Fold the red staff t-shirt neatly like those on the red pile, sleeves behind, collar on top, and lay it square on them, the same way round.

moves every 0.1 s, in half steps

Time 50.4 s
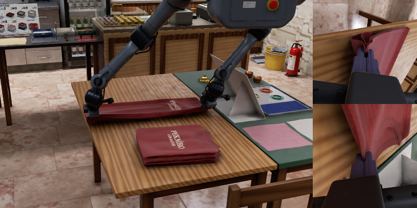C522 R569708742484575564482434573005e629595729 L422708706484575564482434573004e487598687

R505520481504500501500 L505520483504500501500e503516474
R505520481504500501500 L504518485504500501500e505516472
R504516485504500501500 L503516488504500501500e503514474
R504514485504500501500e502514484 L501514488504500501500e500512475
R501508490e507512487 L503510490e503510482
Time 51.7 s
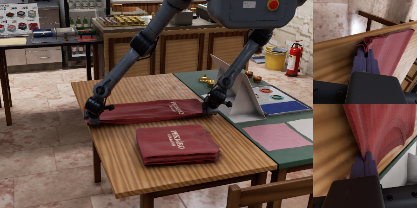C522 R571713737484573566482432571005e629600722 L424714702484573566483432571004e488603678

L500500500500500500500
hold
hold
hold
hold
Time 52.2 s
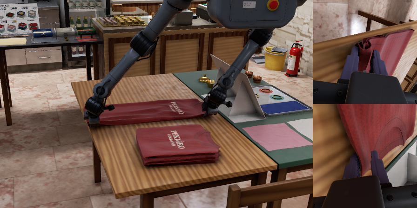C522 R571713737484573566482432571024e629600722 L424714702484573566483432571024e488603678

hold
R500498500 L500498500
hold
R500498500 L500498500
R501498498 L501498496
R502498492 L502498492
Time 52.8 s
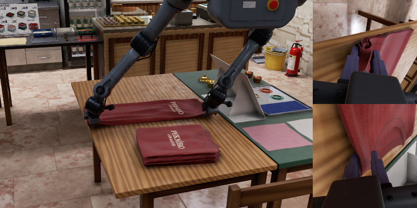C522 R571713736484573566482432571024e629600723 L424713701484573566483432571024e488603678

R505494483 L505492483
R508486471 L508486469
R507478467496500499500 L511480466496500499500
R504470468490500497500 L512472470490500497500
R502464478485500496500 L509464482485500496500
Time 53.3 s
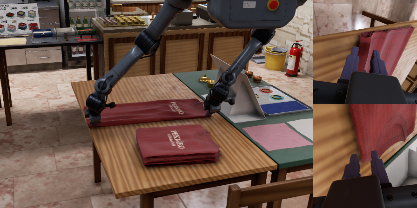C522 R572707728485577562481436574024e633599725 L426707693484577562482436574024e492602685

R496460484479500494500 L509460488479500494500
R493458486477500494500 L511458490479500494500
R495460488479500494500 L510460492479500494500
R496468491485500496500 L508468494483500495500
R498480493490500497500 L505480497490500497500
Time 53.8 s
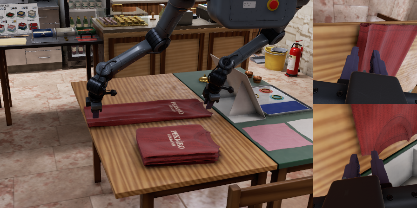C522 R571696725488587547479451585024e645599728 L429697691488587547479451585024e504602695

R499490498494500498500 L501490498494500498500
hold
hold
hold
hold
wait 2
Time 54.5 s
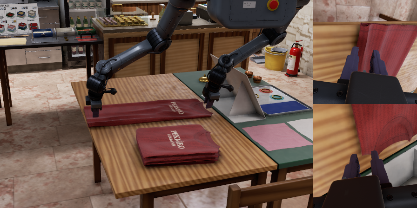C522 R571696725489588546479453586024e647600728 L429696691488588546479453586024e505603695

Le512510493
Le529520485
Le532522481
Le528520480
Le526520478
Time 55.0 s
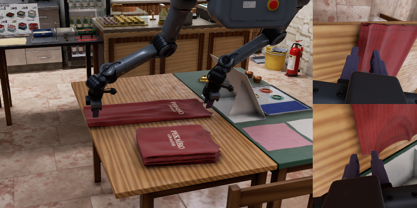C522 R571696725489588546479453586024e647600728 L429696691489588546479453586024e511607691

L500500500e523518477
Le519516476
Le515516475
Le513516472
Le509516471
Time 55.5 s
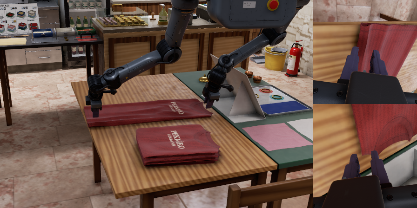C522 R571696725489588546479453586024e647600728 L429696691489588545479453586024e517612684

L500500500
Re522512485 Le501504490
Re536522474
Re534524472
Re530522471
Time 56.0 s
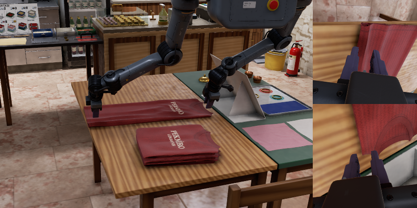C522 R571696725489588546478453586024e653604723 L429696691488588546479453586024e517614681

Re526520472
Re522518471
Re518518470
R500500500499500502538e514516471 L502500501500502500538
R498500501500498500500e509508482 L504500501500504500500
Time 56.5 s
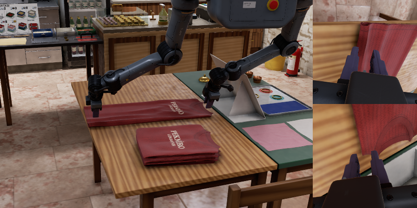C522 R571696725489589545479454586024e659609714 L429696691489588546480453586024e517614681

R495498503500496500500 L510498503498506501500
R490496508498494499500 L516496508495510503500
R489496512497490497500 L526496513495516503500
R486494513495488495500 L533496515495522503500
R482492514493484494500 L539494518493526504500
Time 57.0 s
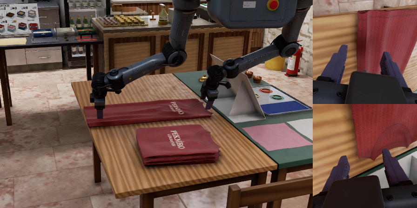C522 R568694728488590541469457585062e658610713 L436695694493590543494456590062e522615680

R478492519491482494500 L544494520490530506500
R478492521491480494500 L548494521490532506500
R478490519491480494500 L548492521490532506500
R478490519491480494500 L548492521490532506500
R478492519492480492500 L548492521490532506500
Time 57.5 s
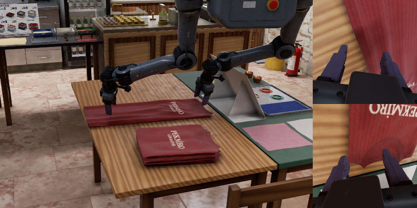C522 R562692733487594531451467580062e655612710 L449693700500594535525466591062e534617675

R478492521494482492500 L546492520492532506500
R476490521493482494500 L546492522492534506500
R478490521491480494500 L548492523490534506500
R478490521491480494500 L548492521490532506500e517508457
R478490521491480494500 L546492520490532506500e510508453
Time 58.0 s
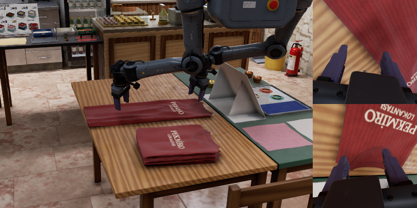C522 R556690739488597521434476571062e645612710 L462690706504597525554477581062e542618666

R477490519491480494500 L547492518490532506500e507506456
R478490521492480492500 L546492520491532504500e506504462
R480490522492480492500 L546492522491532504500e501502463
R478490521491482494500 L544492522492532506500
R478490519491482494500 L544492520492532506500
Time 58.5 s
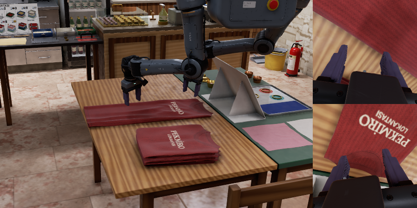C522 R549687745492599511420487559062e633608713 L475688712504599514578488561062e543620653

R478490519492480492500 L546492520490534506500
R478490521494480492500 L546490522490534506500
R478490521493480494500 L544490520491532504500
R483490518491482494500 L543492517491530504500
R483490516493484494500 L539494518493526504500
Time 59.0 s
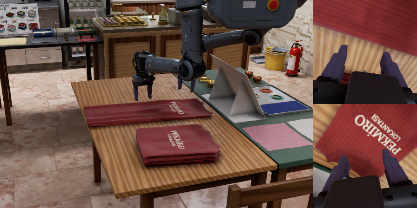C522 R544684750497600503410496544062e618598718 L488685718502600504594497535062e539620645

R486492515495488495500 L529494514493522502500
R489494510495490497500 L522496510495516503500
R494496507 L516498508498510501500
R497498503499496498500 L509498504498506499500
L506498502500504500500
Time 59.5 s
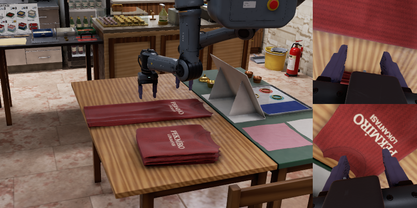C522 R542683752500600500407500537062e610591720 L493684720500600500597500524062e536620644

hold
hold
L500502500
hold
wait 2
R502500501 L501500502 B500500501
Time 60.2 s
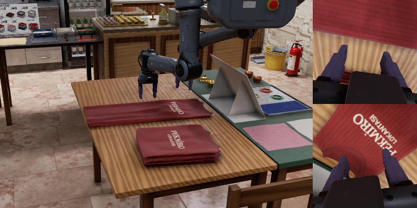C522 R542683752500600500407500537062e610591720 L493685720500600501597500524062e536620643

R503500503 L503500505 B500500503
R505500503500502500500 L503500505500502500500 B500500504
R507500504 L504500507 B500500504
R509500504500502500500 L506500508500502500500 B500500505
R509500504500504500500 L506498510500502500500 B500500507
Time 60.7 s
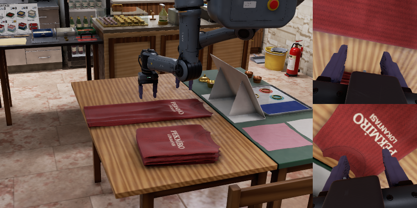C522 R542683752500600500407500537062e610592721 L493685720500600501597500524062e535620643

R511500505 L507498512500504500500 B500500508
R513500507500504500500 L509500513500504500500 B500500509
R514500508500504500500 L511502513500504500500 B500500510
R515500506500504500500 L511500515500504500500 B500500511
R516500508500504500500 L512500518500506500500 B500500512
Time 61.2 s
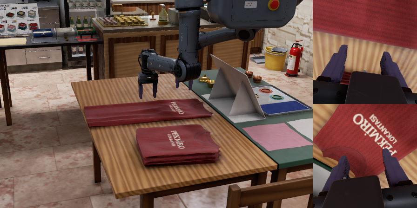C522 R542683752500600500407500537062e611594723 L493684720500600501597500524062e534620642

R520500511500506500500 L512500518500506500500 B500500513
R520500509499506502500 L514500518500506500500 B500500514
R521502507500506500500 L515500521500506500500 B500500515
R522500510500506500500 L517500523500506500500 B500500515
R522498512500506500500 L517500523500506500500 B500500516
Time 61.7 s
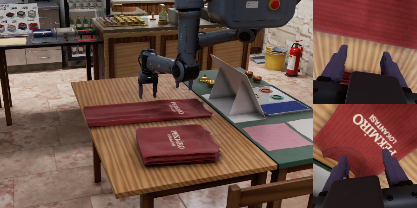C522 R542683752500600500407500537062e613596725 L493684720500600500597500523062e533620642

R525500515500508500500e520504511 L516500525500506500500 B500500517
R526502513500508500500 L516500525500508500500 B500500518
R528500513500508500500 L518500527500508500500 B500500519
R528500511500508500500 L520500526500508500500 B500500520
R529500514500508500500 L520500528500508500500 B500500520
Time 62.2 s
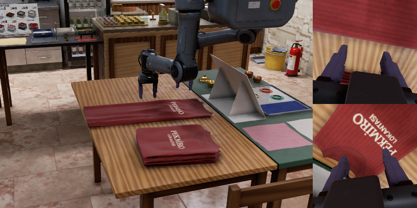C522 R542683752499600500407500537062e614599728 L493685720500600500597500523062e531621641

R529500516500508500500 L521500530500508500500 B500500521
R531500516500508500500 L523498531500508500500 B500500521
R531500514500508500500 L524500529501508498500 B500500522
R533502515498508499500 L523500531501508498500 B500500522
R533500515498510499500 L523500533500510500500 B500500523
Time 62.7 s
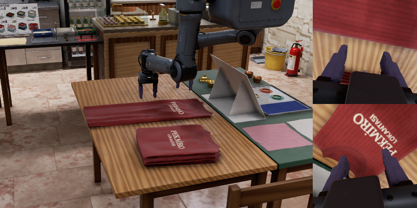C522 R542683752500600500407500537062e615601732 L493684720500600500597500524062e530620640

R533500517500510500500 L523500533500510500500 B500500523
R533500517500508500500 L523500531500510500500 B500500523
R535500515500510500500 L524500533500510500500 B500500524
R535500517500510500500 L524500533500510500500 B500500524
R533500517500510500500 L524500533500510500500 B500500524
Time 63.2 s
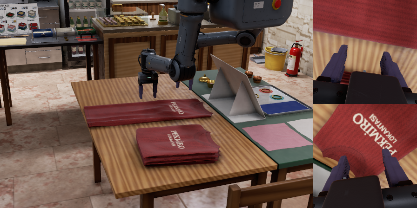C522 R542683753499600500407500537062e616604735 L493685720500600500597500523062e529620640

R535500517500510500500 L524498535500510500500 B500500524
R535500517500510500500 L524500533500510500500 B500500524
R535500517500510500500 L524500533502510501500 B500500524
R535502515501510498500 L524500533500508500500 B500500524
R535502515501510498500 L524500533500508500500 B500500524
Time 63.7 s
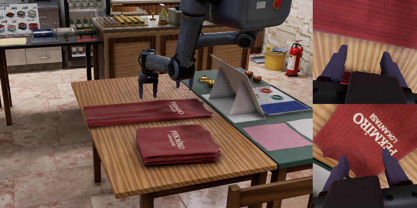C522 R542683752500600500407500538062e616606738 L493684721500600500597500524062e528618640

R533500517500508500500 L524500533500510500500 B500500524
R535500515500508500500 L524500533500510500500 B500500524
R535500517500510500500 L524500533500510500500 B499500524
R533500517500510500500 L523498533500510500500 B500500523
R533500515500510500500e528508497 L523500531500508500500 B500500523
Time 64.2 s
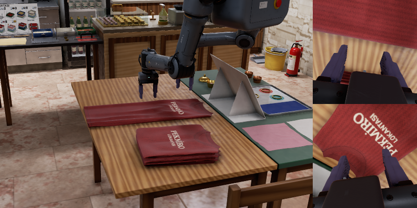C522 R542683752500600500407500538062e616608741 L493685721500600500597500523062e527617639

R531500516500508500500e526508496 L521500532500508500500 B500500523
R531502514498508499500 L521500530501510498500 B500500522
R531500514500508500500 L524500529501510498500 B500500521
R529498514500508500500 L521498530502508501500 B500500521
R529500514500508500500 L520500526500508500500 B500500521
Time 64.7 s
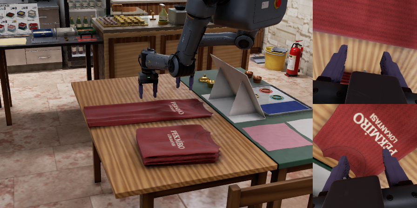C522 R542683752500600500407500537062e615609743 L493684721500600500597500523062e527615640

R528500513500508500500e526498511 L520500526500508500500 B500500520
R528500513500508500500e526492519 L520500528500508500500 B500500519
R528500513500508500500e524492519 L518500525500506500500 B500500518
R526500513500508500500e523494514 L516500525500506500500 B500500517
R524502510500506500500 L517500523500506500500 B500500517
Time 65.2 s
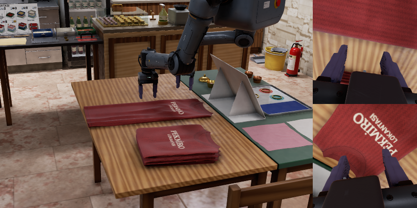C522 R542683752500600500407500538062e616608749 L493685720500600500597500524062e527613640

R522500512500506500500 L517500523500506500500 B500500516
R522500512500506500500 L515500521500506500500 B500500515
R520500509500506500500 L513500520500506500500 B500500514
R519500507498506499500 L514500518500506500500 B500500514
R516500508498504499500 L512498518500506500500 B500500513
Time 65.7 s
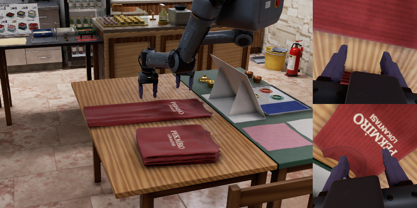C522 R542683752500600499407500537062e615608751 L493684720500600500597500524062e528611640

R516500510500504500500 L510500517500504500500 B500500511
R514500508500504500500 L511500515500504500500 B500500510
R515500506500504500500 L509500513500504500500 B500500510
R511500505500504500500 L508500510500504500500 B500500509
R509500504 L508500510 B500500507
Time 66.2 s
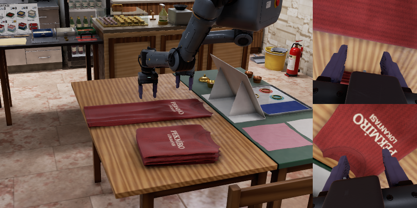C522 R542683752500600500407500537062e615608753 L493685720500600500597500524062e528609641

R509500504500502500500 L506500510500502500500 B500500506
R507500504 L504500507500502500500 B500500505
R505500503500502500500 L505500505500502500500 B500500504
B500500503
R504500501 L501500502
